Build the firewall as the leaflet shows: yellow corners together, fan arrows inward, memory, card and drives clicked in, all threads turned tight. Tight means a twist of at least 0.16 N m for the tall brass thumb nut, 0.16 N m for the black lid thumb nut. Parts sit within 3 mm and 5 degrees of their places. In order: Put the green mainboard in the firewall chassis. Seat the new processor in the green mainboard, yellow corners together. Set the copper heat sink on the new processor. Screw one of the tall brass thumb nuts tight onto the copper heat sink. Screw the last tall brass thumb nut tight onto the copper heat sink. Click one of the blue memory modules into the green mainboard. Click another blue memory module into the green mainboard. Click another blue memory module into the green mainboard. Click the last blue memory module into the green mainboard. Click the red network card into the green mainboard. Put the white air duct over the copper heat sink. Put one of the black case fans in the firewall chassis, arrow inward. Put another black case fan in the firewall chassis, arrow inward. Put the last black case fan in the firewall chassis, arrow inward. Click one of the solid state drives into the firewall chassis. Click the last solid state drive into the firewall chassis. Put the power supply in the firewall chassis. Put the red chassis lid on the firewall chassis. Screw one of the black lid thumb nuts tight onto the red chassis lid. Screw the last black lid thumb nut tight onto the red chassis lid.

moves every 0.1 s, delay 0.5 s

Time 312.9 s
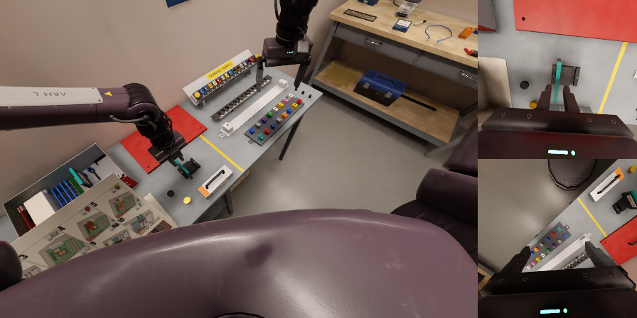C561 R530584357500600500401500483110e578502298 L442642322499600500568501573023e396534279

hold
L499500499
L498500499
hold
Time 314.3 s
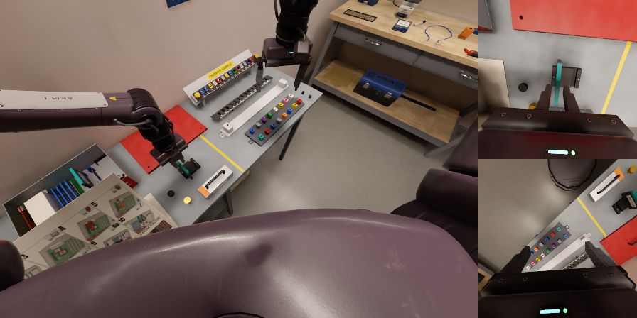C561 R531584357500600500401500483110e578502298 L442646322499600500568501573023e396536280

hold
hold
hold
hold
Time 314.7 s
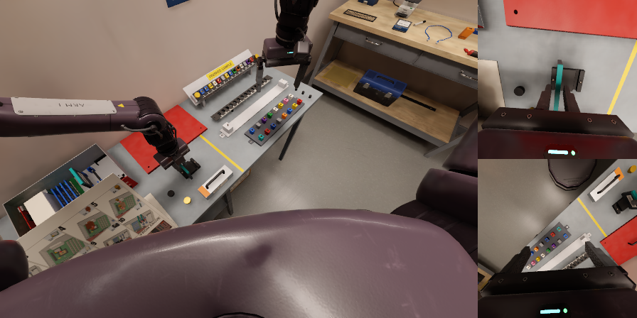C561 R531584357500600500401500483110e578502298 L442652322500600500568500573023e397539281

hold
L500493499
L500485499
L501476499
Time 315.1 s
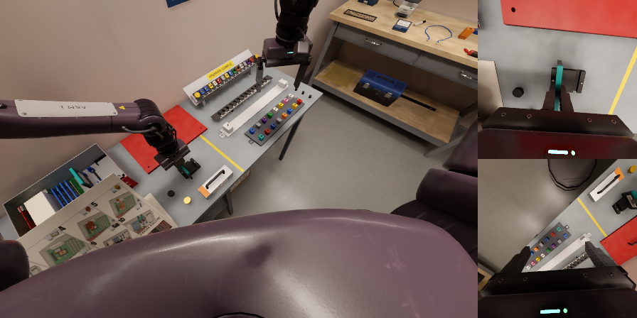C561 R531584357500600500401500483110e578502298 L442653322500600500568500573008e396540281

L501468499
L501461499
L499458499500499501500
L496461499500496501500
L490468498500490500500
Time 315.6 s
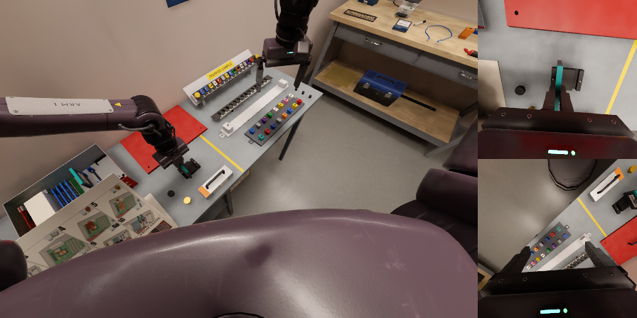C561 R531584357500600500401500483110e578502298 L442647322500600500568500573008e395537280

L480479497500480500500
L471490497500472500500
L465497497500466500500
L462499497500463500500e485506482
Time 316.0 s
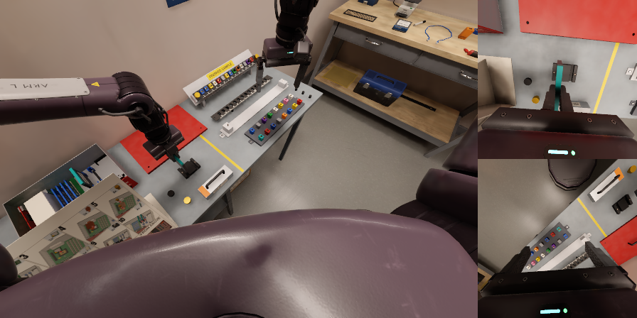C561 R531584357500600500401500483110e578502298 L441630322500600500566500575008e393529275

L462499496500463500500e487505482
L463499497500463500500e488506483
L463499496500463500500e489507484
L462499496500463500500
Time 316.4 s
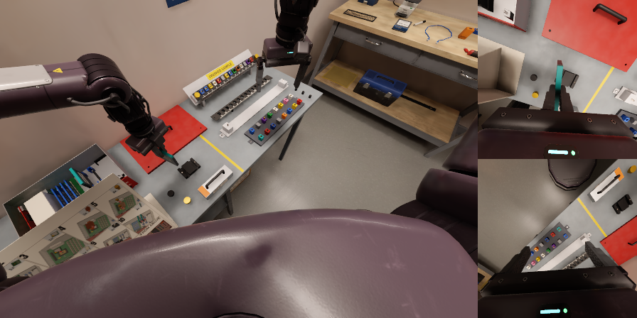C561 R531584357500600500401500483110e578502298 L431624322500600500538500592008e388528269

L462499497500463501500
L463499497500463501500
L464499497500463500500
L464499497500463500500
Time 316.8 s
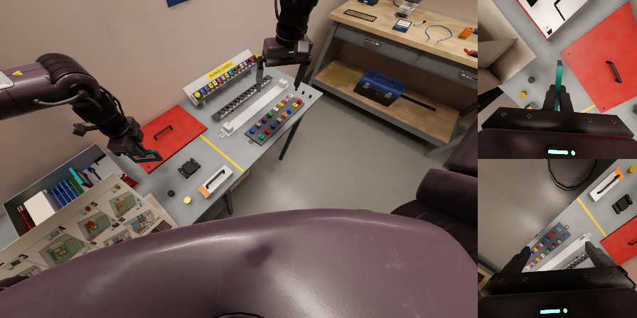C561 R531584357500600500401500483110e578502298 L413624320501600500475500597008e379532258

L463499497500463500500e497503493
L463499496500463501500e498501495
L463498496500463501500e499502498
L464499496500462500500
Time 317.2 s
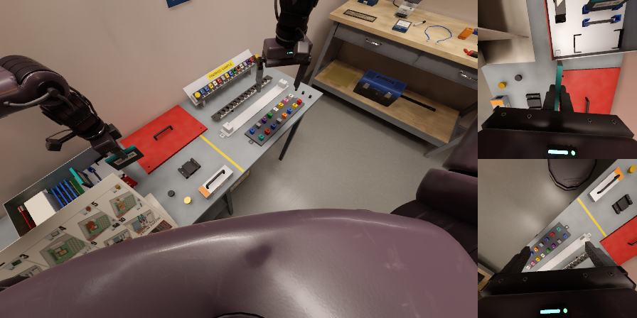C561 R531584357500600500401500483110e578502298 L396624319500600500427500568008e376536251

L464499497500463500500
L463499497500463501500
L463498497500463501500
L464499497500463500500
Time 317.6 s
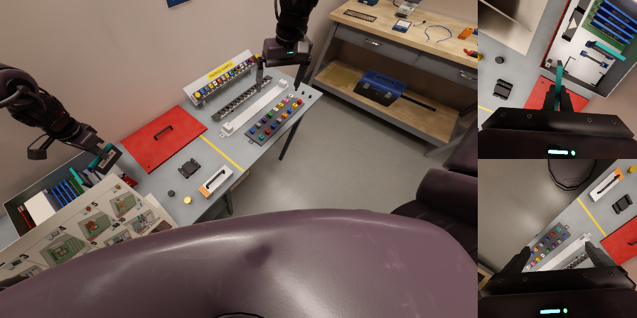C561 R531584357500600500401500483110e578502298 L379624318500600500402500517008e374537247

L468502497500466500500
L472508497500471501500e504501512
L481518498501480501500e503504510
L491527499501489501500
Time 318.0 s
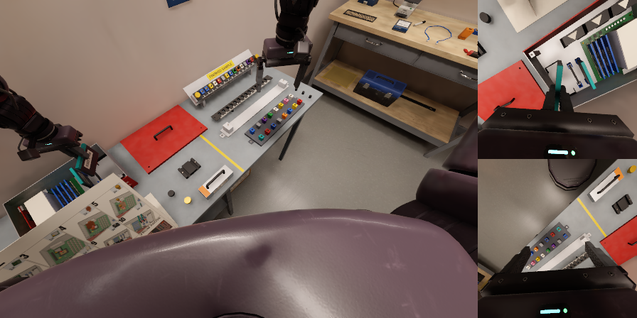C561 R531584357500600500401500483110e578502298 L362624317500600500408500461008e374539246

L497532498
L500530499500499500500
L502522499
L502512499
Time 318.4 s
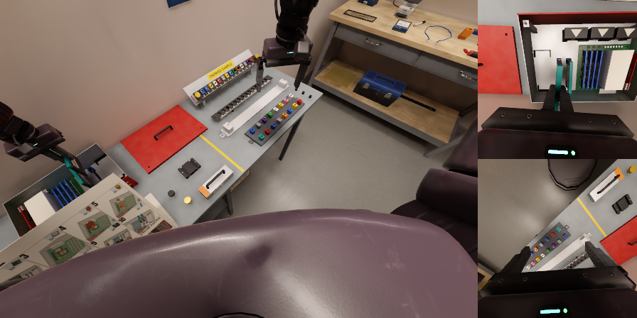C561 R531584357500600500401500483110e578502298 L350629317500600500433500426008e375541249

L501504499
hold
hold
hold
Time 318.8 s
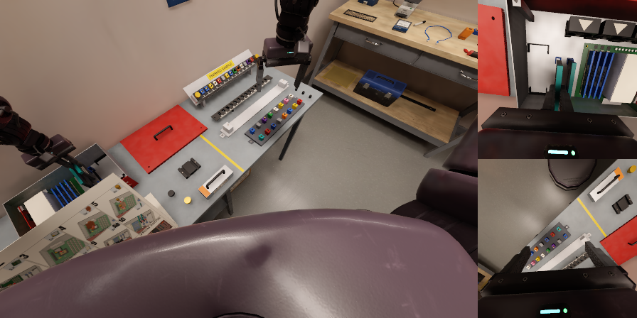C561 R531584357500600500401500483110e578502298 L349642316500600500436500423008e375546252

hold
hold
L503497499
hold
hold
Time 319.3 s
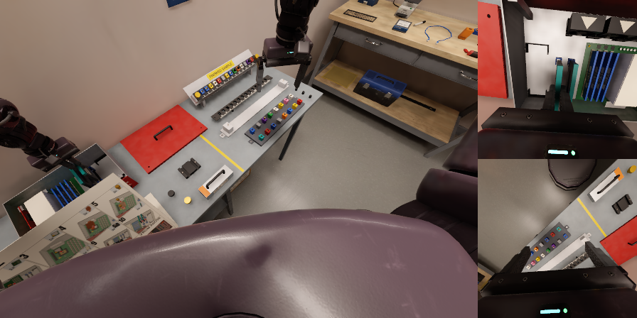C561 R531584357500600500401500483110e578502298 L348644317500600500436500423008e375546252

hold
hold
hold
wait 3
L502502498
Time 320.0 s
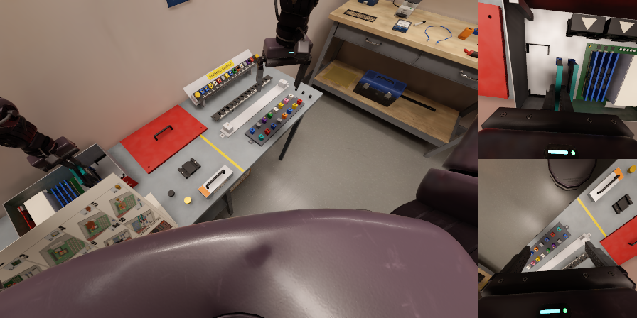C561 R531584357500600500401500483110e578502298 L349643317500600500436500423008e375546252

L502505498
L502508498
L502510499
L501513499
L502514498
L503510498
hold
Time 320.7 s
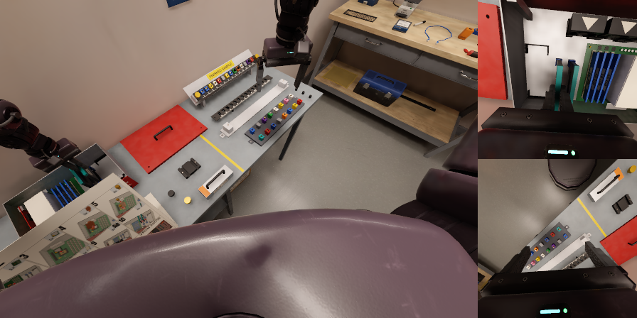C561 R531584357500600500401500483110e578502298 L349646316500600500436500423008e375547252

hold
hold
L502505496
L503510494
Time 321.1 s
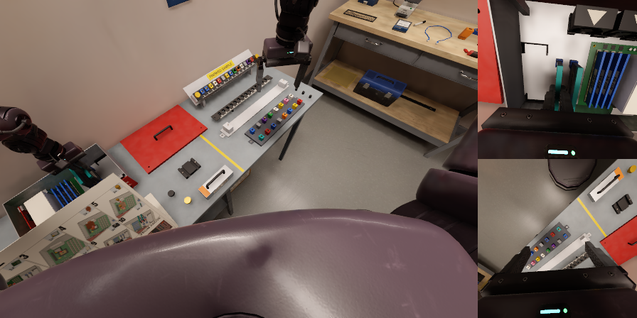C561 R531584357500600500401500483110e578502298 L349651316500600500436500423008e376549253

L503515492
L504519490
L504520490
L503519490
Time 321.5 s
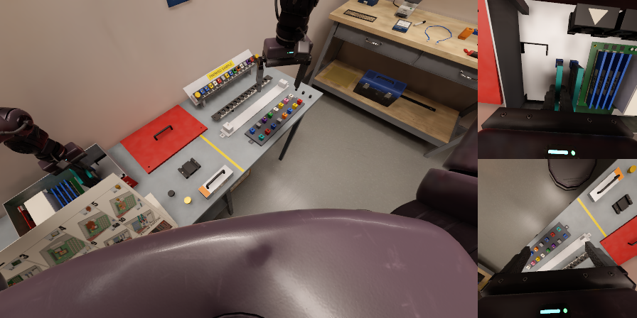C561 R531584357500600500401500483110e578502298 L349651317500600501436500423008e376550254

L503512493
L503504496
L503499498
L503495499
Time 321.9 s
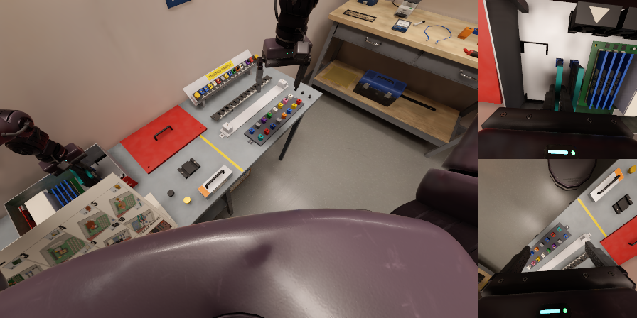C561 R530585357500600500401500483110e577502299 L347652317498600502436501423008e374550254

L502494499
hold
hold
hold
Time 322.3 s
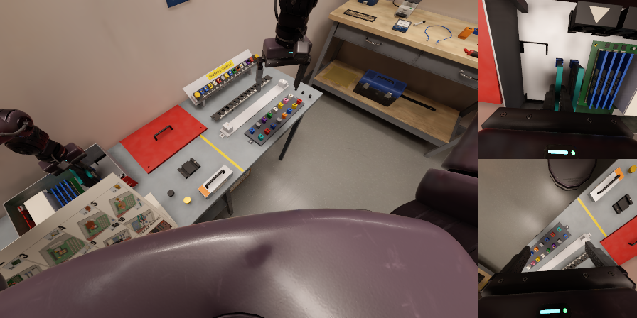C561 R531584357500600500401500483110e578502299 L348651317499600501436500423008e376550253

L502496499
L502498499499500499510
L502498499499500499509
hold
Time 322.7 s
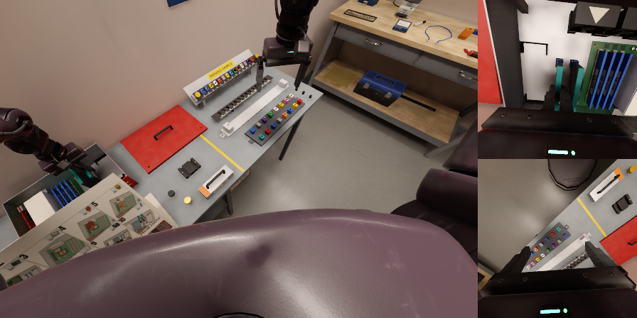C561 R531584357500600500401500483110e579502298 L349651317499600501436500423008e376550253

L501499498
L501499497
L502491497e501493504
L502480498e499490501
L503469499500501500500e500489498
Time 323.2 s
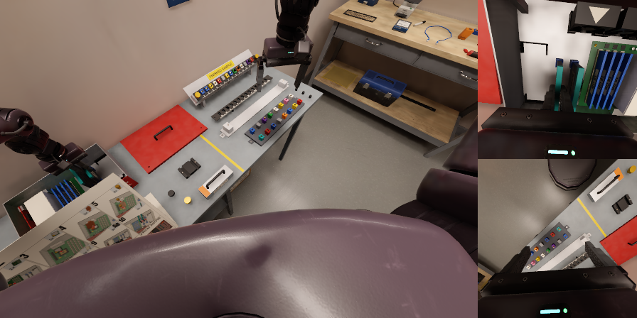C561 R531584357500600500401500483110e578502298 L349651317499600501436500423018e376550254

L508466500500503500509
L521472505500507500500
L534484509500512500500
L544493513500517500500
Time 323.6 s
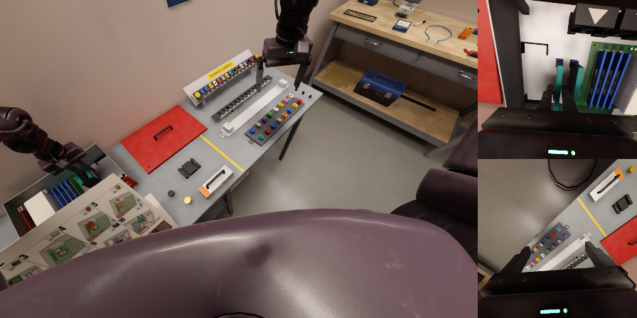C561 R531584357500600500401500483110e578502298 L349649317500600500436500423018e376547253

L550498515500519500500
L552499515500520500500e508496518
L551499515500520500500e510494521
L551499515500519500500e511495522
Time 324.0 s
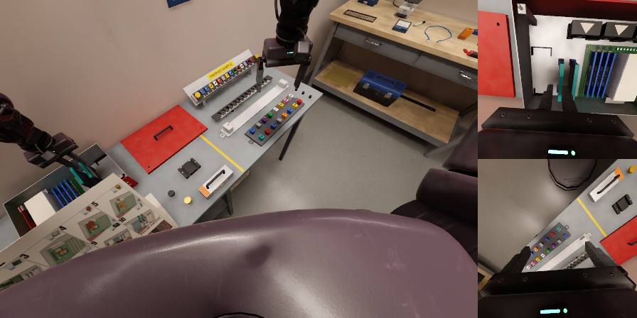C561 R531584357500600500401500483110e578502299 L355637319500600500430500428019e375543251

L551499514500519500500
L551499513500519500500
L551499511500519500500
L551499507500519499500
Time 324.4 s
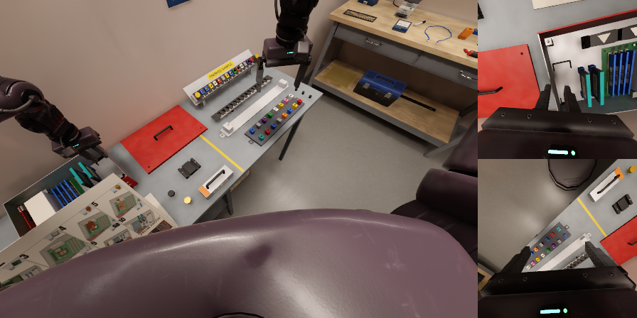C561 R531584357500600500401500483110e578502298 L376636325500600500412500452026e377541256

L551499501500518499500e514496519
L550499494500517500500e513494516
L550498489500517500500
L551499486500516500500
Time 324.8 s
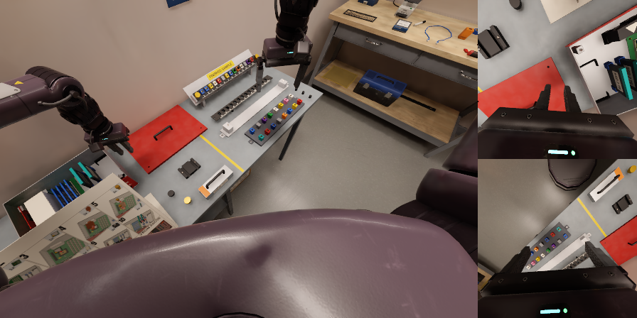C561 R531584357500600500401500483110e578502298 L395636331500600500403500475026e381541263

L551499484500516500500
L550500483500516500500
L550500483500516499500e520497519
L550499484500516499500
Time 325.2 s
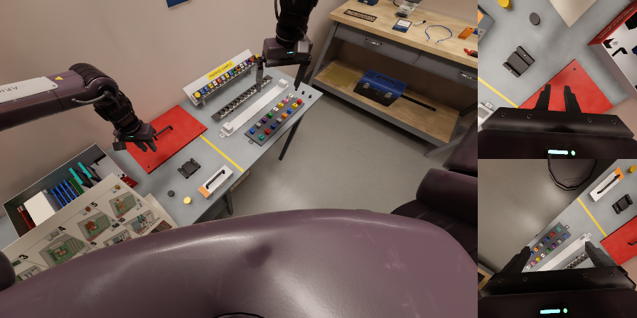C561 R531584357500600500401500483110e578502298 L420636331500600500400500506026e387538272

L550499484500516500500
L551500483500515500500
L550499483500515500500
L548501484500515500500
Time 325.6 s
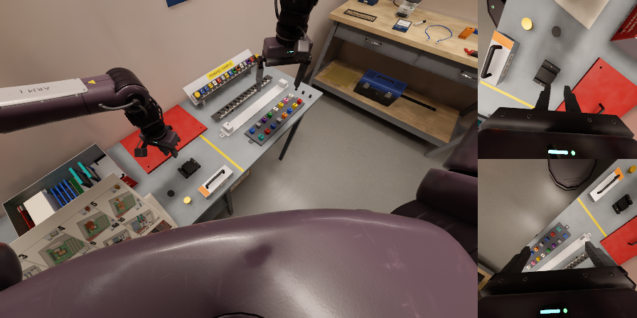C561 R531584357500600500401500483110e578502298 L439635326499600500404500528026e392539277

L544504485500514500500e533502518
L531510489500510499500e527505513
L517516494500506499500e517509508
L507516497
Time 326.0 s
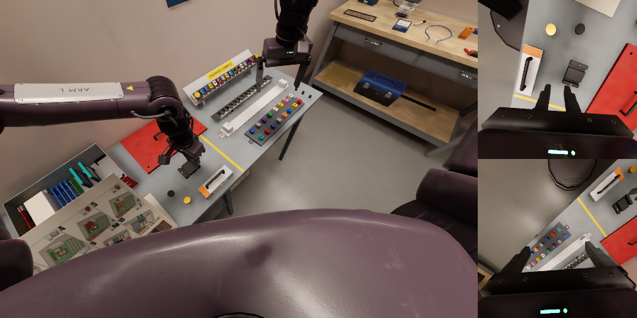C561 R531584357500600500401500483110e578502298 L464636318500600500415500552026e406538288

L500512498
hold
L499501499
hold
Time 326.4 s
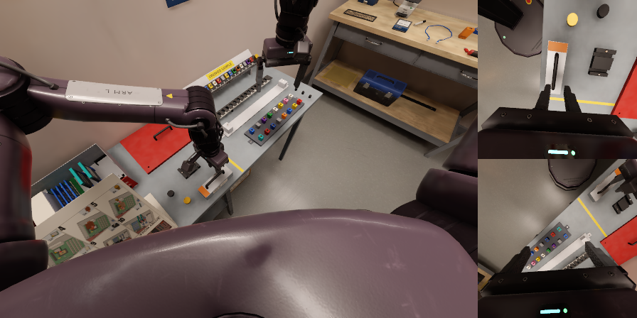C561 R530585357500600500401500483110e577502298 L480640313499600500426500567026e416541294

hold
hold
hold
L498500498
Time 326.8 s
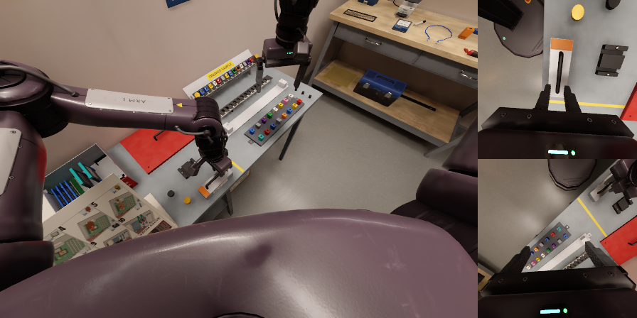C561 R530585357500600500401500483110e578502298 L481644313500600500427500568026e418543294

hold
hold
L499500499
hold
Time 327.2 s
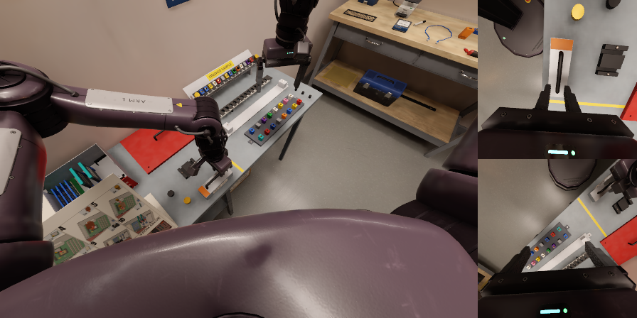C561 R530585357500600500401500483110e577502298 L481644313500600500427500568026e417543294

hold
L499508499
L499516500
L499518500
L500517499
L500510499
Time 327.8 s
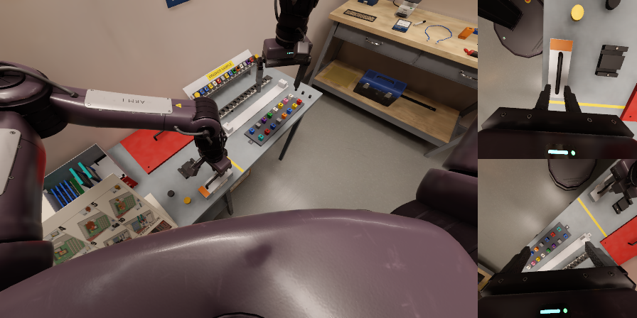C561 R530585357500600500401500483110e577502298 L481644313500600500427500568026e417543294

hold
hold
L499499498501500500474
hold
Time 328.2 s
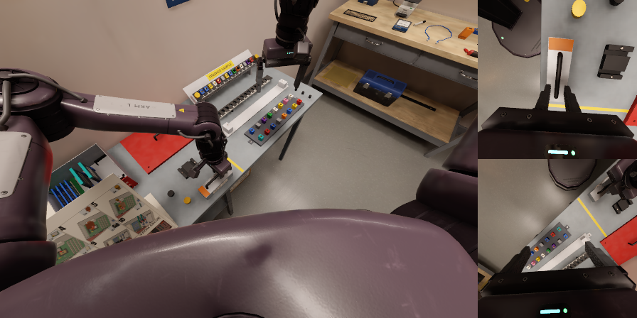C561 R530585357500600500401500483110e577502298 L481650313500600500427500568026e418547295

hold
hold
hold
hold
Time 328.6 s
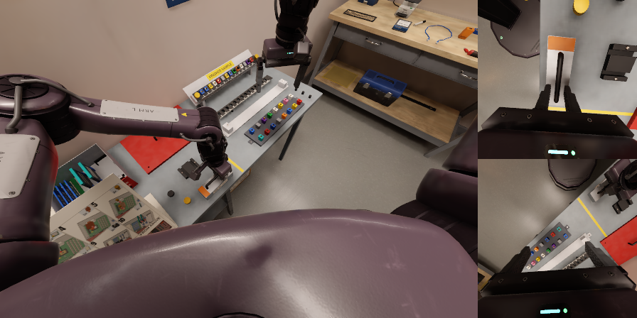C561 R530585357500600500401500483110e577502298 L481653313500600500427500568026e418548295

hold
hold
L500498499
L500490499
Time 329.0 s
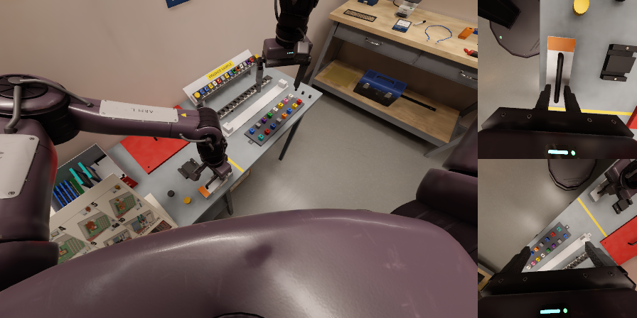C561 R530585357500600500401500483110e577502298 L481653313500600500427500568012e418548295

L500479499
L500466499e498479498
L500456498
L499453499e499468495
L498455499500501500500e499465493
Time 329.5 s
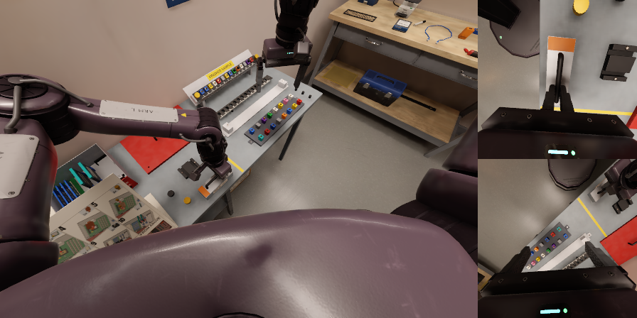C561 R530585357500600500401500483110e578502298 L481652313500600500427500568009e418548294

L491462499500504500500e493471490
L481471500500507500500e484481487
L465483502500512500500e475488483
L452493503500517500500e467493478
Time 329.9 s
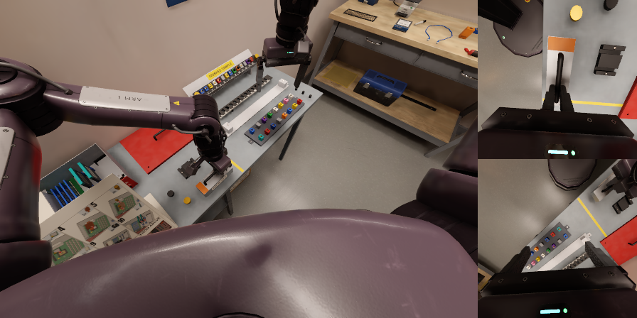C561 R531584357500600500401500483110e578502298 L481637313500600501427500568009e416536293

L446497503500519500500e466496475
L446498503500519501500e470497475
L447498503500519501500e474498475
L448498503499520501500e474500474
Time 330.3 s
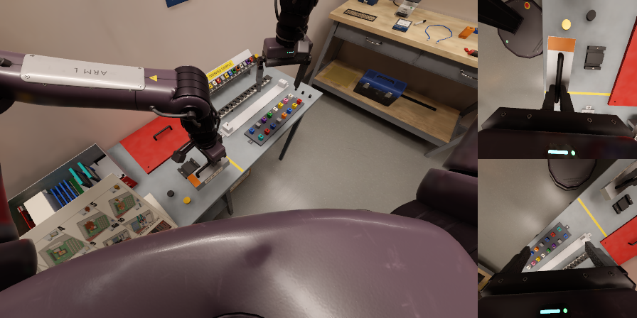C561 R530584357500600500401500483110e577502298 L475623313500600501432500574009e408526287

L447497503500520501500e477501474
L447497503500519501500e479504475
L447498503500519501500e483506478
L448498503500520501500e486503479
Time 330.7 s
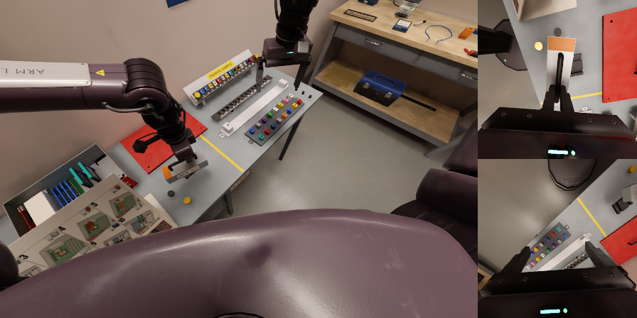C561 R531584357500600500401500483110e578502298 L452622315500600501456500590009e394525274

L448497504500520501500e490501483
L448497504500520501500e492501485
L448497503500519501500e494500488
L448497503500519500500
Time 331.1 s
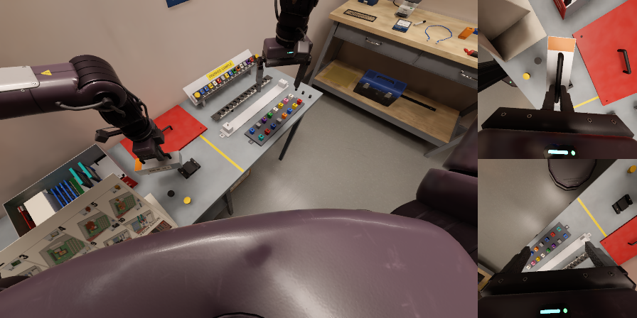C561 R531584357500600500401500483110e578502298 L429622317500600500484500599009e383527262

L448497504500520501500
L448497504501520501500e497507497
L449497504501520501500e498509500
L450498503500519501500
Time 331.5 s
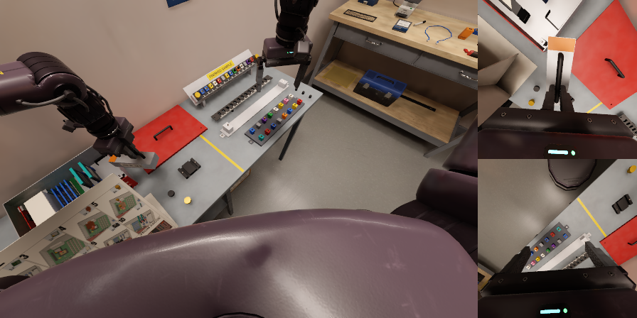C561 R531584357500600500401500483110e578502298 L405622319500600500515500599009e379528253

L456502503500517501500e502508510
L465509503501514501500e502511512
L480523500501509501500e501516511
L494533500e501520511
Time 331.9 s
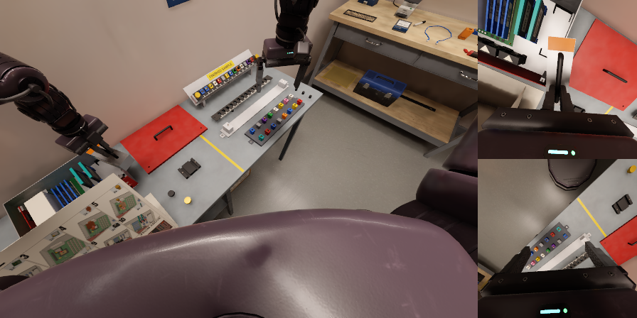C561 R531585357500600500401500483110e578502298 L385622321501600500540500592009e377530250

L500535499e502523512
L502530499
L503520499
L502510499
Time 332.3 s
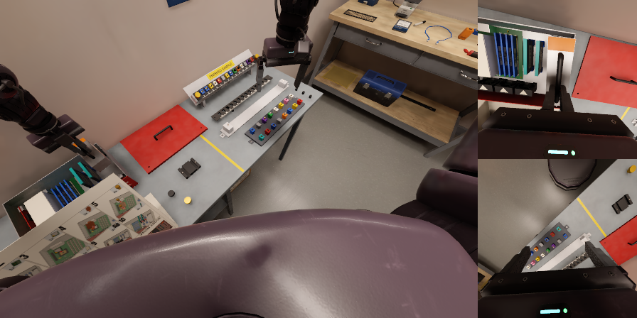C561 R531584357500600500401500483110e579502298 L363627323501600500562499578009e377535253

L502502499
hold
L502497498
hold
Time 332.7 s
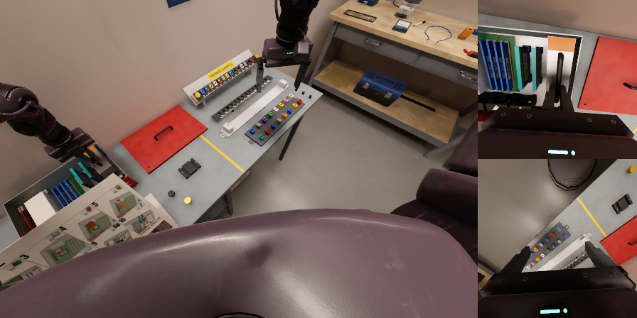C561 R531585357500600500401500483110e579502298 L363642323501600500564500577009e377543255

hold
hold
L502496499500500501500
L503496499
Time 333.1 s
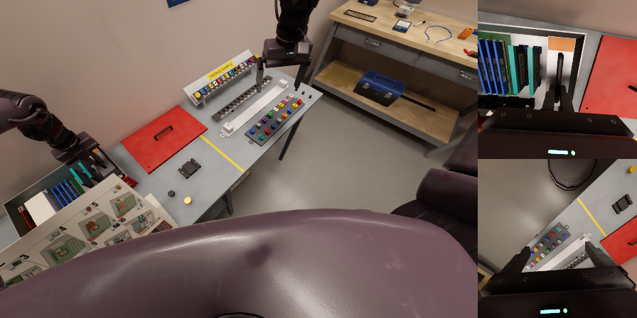C561 R531585357500600500401500483110e579502298 L363645323501600500564499577009e377544256

hold
hold
hold
hold
hold
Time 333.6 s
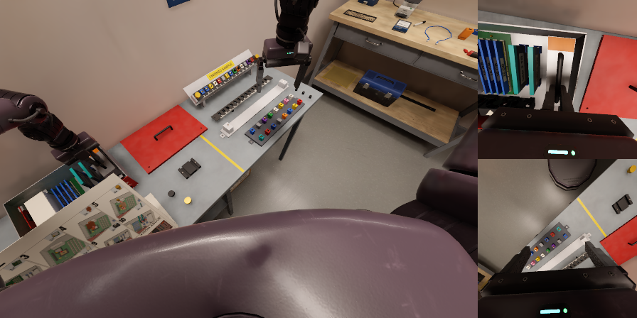C561 R531585357500600500401500483110e579502298 L363644323500600500564500577009e377544256

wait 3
L502499500
L501502500
L501505499
L502507499
L502509499e502511505
L501509499
L501505498
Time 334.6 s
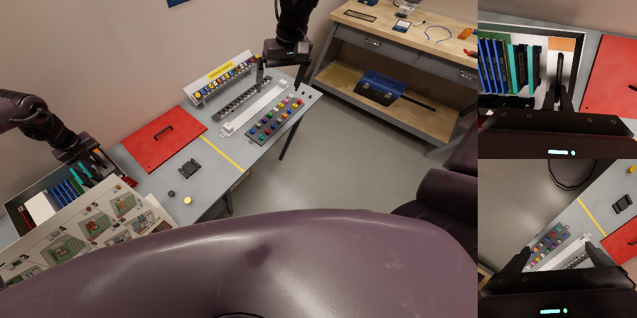C561 R531585357500600500401500483110e579502298 L363645323500600500564500577009e377544256

hold
hold
L501499499500500500510
hold
